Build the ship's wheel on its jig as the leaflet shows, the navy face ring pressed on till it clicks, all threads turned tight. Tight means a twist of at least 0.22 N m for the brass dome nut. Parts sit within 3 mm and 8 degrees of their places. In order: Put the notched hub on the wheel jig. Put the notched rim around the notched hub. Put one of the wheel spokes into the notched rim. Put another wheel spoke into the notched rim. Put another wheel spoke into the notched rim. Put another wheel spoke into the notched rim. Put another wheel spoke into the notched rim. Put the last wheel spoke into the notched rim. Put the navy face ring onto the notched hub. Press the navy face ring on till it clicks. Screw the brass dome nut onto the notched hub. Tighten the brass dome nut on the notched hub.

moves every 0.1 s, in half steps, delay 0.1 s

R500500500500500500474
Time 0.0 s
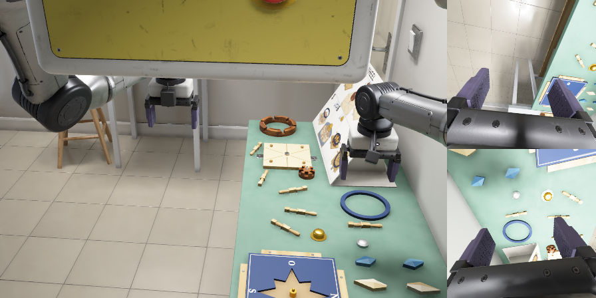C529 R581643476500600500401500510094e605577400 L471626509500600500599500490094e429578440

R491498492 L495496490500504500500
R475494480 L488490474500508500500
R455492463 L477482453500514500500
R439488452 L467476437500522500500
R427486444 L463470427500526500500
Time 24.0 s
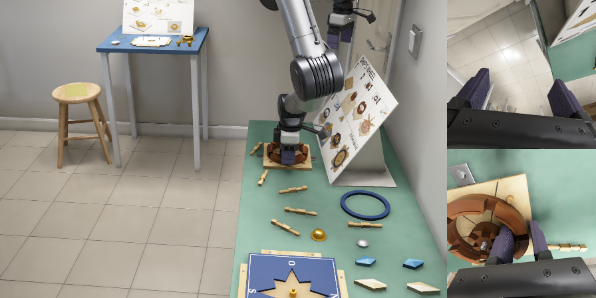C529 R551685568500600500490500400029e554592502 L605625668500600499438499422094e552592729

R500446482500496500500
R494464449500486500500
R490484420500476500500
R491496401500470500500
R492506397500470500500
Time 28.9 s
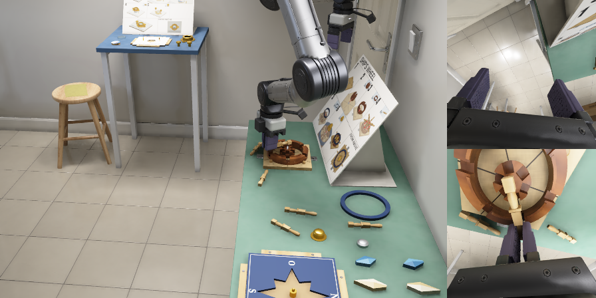C529 R538679576500600500540500408008e556594506 L605625668500600499438499422094e552592729

R465508480500496500500
R469512484500496500500
R488514495
R502516501
R503516500
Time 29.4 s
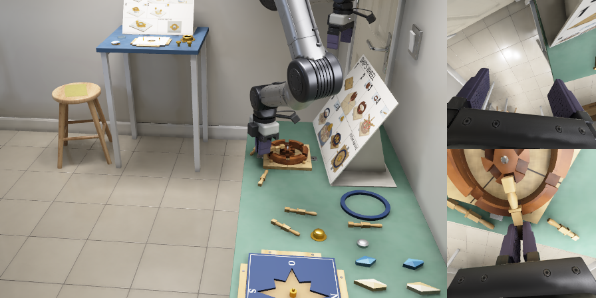C529 R532682573500600500542500409008e553595505 L605625668500600499438499422094e552592729

R500516500
R500514500
R502512501
R500510500
hold
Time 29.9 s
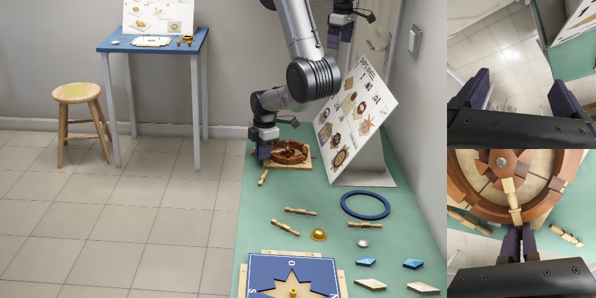C529 R533686573500600500542500409008e553596507 L605625668500600499438499422094e552592729

hold
R500500500
hold
R500500500500500500514
hold
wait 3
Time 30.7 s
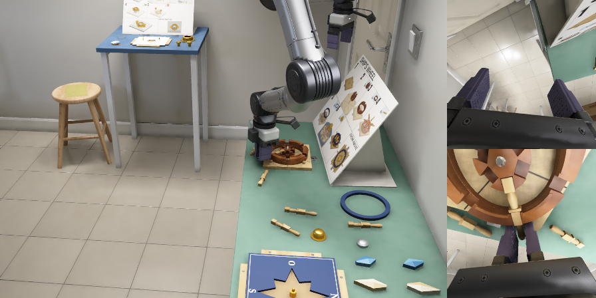C529 R532686573500600500542500409022e553596507 L605625668500600499438499422094e552592729

hold
R500496500
R500470500
R499446504500496500500
R493462526500472500500
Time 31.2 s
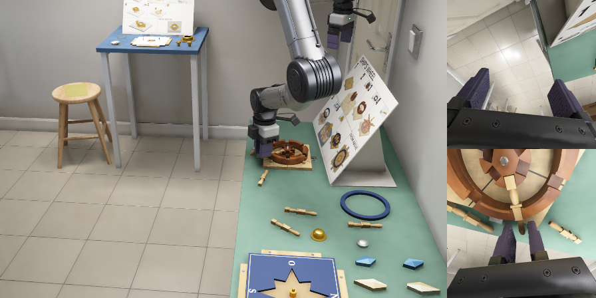C529 R532680573500600500543500410022e553594505 L605625668500600499438499422094e552592729

R486492552500446500500
R479508569500432500500e532530576
R479508569500430500500e516530573
R482506554500442500500e510522559
R487504536500460500500e503514540
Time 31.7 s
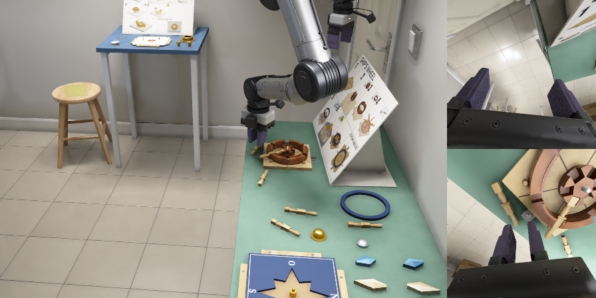C529 R527680589500600500585500447022e560601521 L605625668500600499438499422094e552592729

R495502517500480500500e498508520
R498500506500494500500e499504504
Re500502500
hold
R500500500500500500495
hold
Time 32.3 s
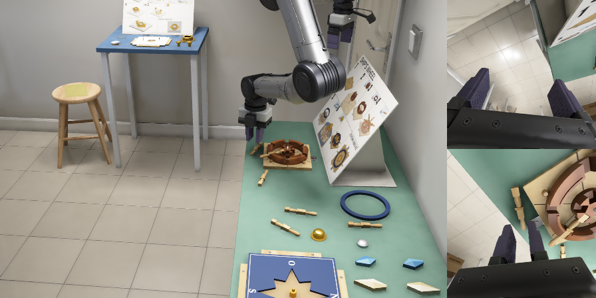C529 R527680591500600500590500456022e560602524 L605625668500600499438499422094e552592729

hold
hold
R500502497
R492514482
R484528470499500502500e472500478
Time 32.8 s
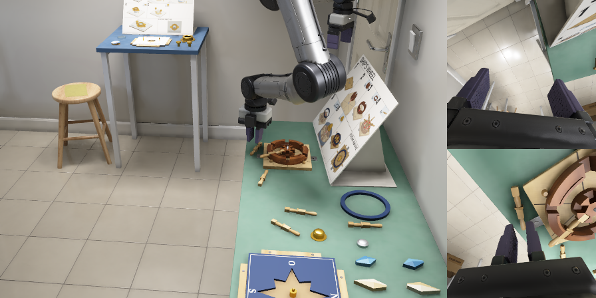C529 R526682590500600500590500456017e559602523 L605625668500600499438499422094e552592729

R489534477e460504479
R497532492e474506493
R502526501
R502522501
R498516499
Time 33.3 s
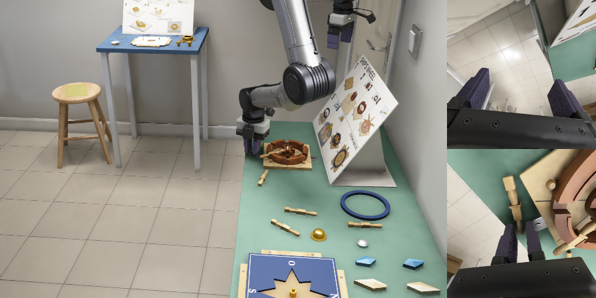C529 R525690587500600499590500456017e553603522 L605625668500600499438499422094e552592729

R498512499
hold
hold
R502502501500500500483
hold
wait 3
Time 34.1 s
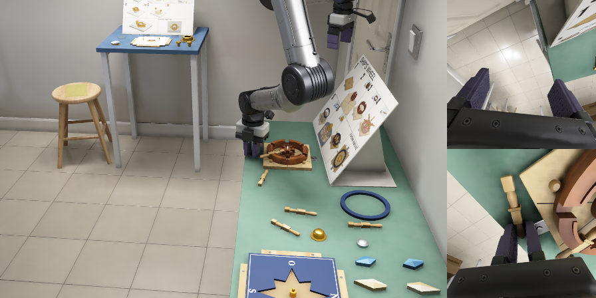C529 R525691587500600499590499456013e553604522 L605625668500600499438499422094e552592729

hold
R496496502
R500470500
R503444500502502501500
R513442503500514500500
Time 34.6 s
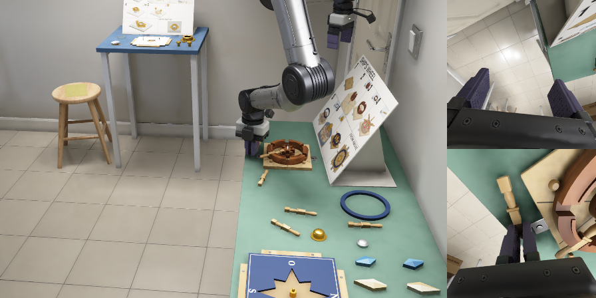C529 R525687587500600500590500456009e554602520 L605625668500600499438499422094e552592729

R522454506500530500500
R525472511500560500500
R525488508500586500500
R522496508500596500500
R523498507498598499500
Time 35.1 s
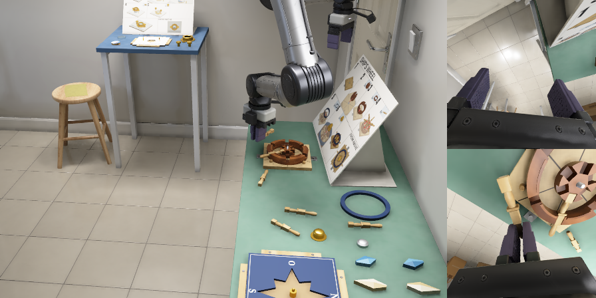C529 R531678589499600500555501416009e546602514 L605625668500600499438499422094e552592729

R525500508498598499500
R523502510498596499500
R522504508498590499500
R520504507501582498500
R517502505501566498500
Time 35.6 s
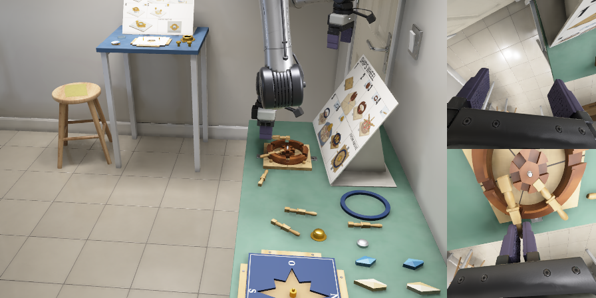C529 R537678591499600500468500405009e532604515 L605625668500600499438499422094e552592729

R511502502500544500500
R506502502500522500500
hold
hold
R483502514500506500500
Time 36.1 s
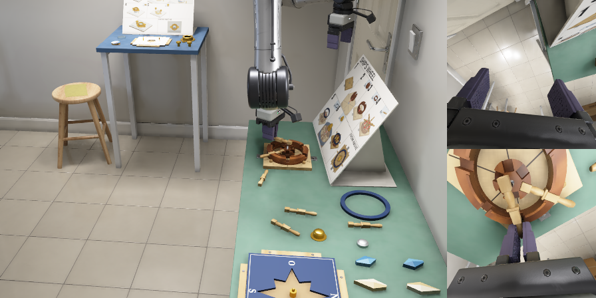C529 R539679592500600500443500418009e528605516 L605625668500600499438499422094e552592729

R468506525500514500500
R472510520
R492514506
R501516498
R501516498
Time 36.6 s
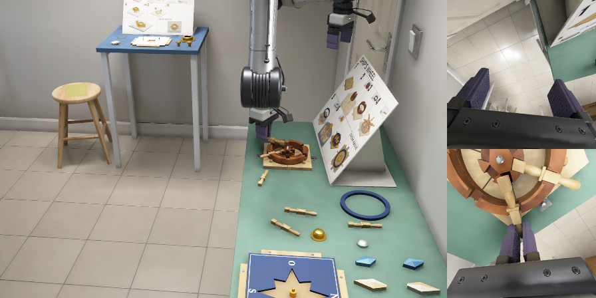C529 R535681595500600500438500422009e525606519 L605625668500600499438499422094e552592729

R497516500
R500514500
R500512500
R500510500
hold
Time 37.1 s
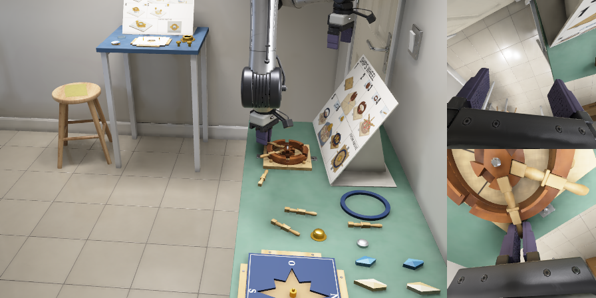C529 R534685595500600500438500422009e525607521 L605625668500600499438499422094e552592729

hold
hold
R500500500500500500513
hold
hold
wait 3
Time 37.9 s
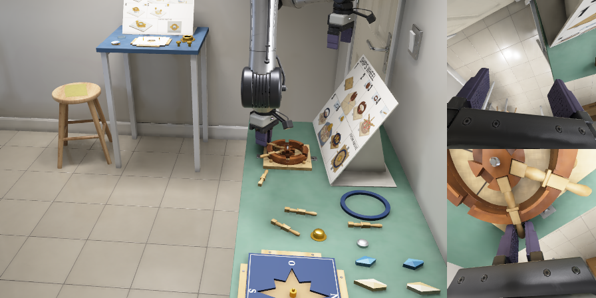C529 R534686595500600500438500422022e525607521 L605625668500600499438499422094e552592729

hold
hold
R500484500
R500454500
R499448483500514500500
R498472453500538500500
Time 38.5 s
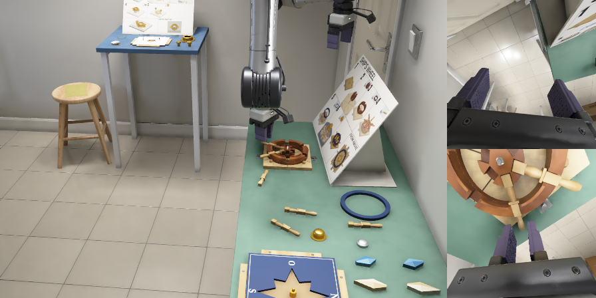C529 R534678594500600501434500424022e524605517 L605625668500600499438499422094e552592729

R497494428500560500500
R496498414500574500500
R495500405497578500500
R496502404498580499500
R497506410500578500500
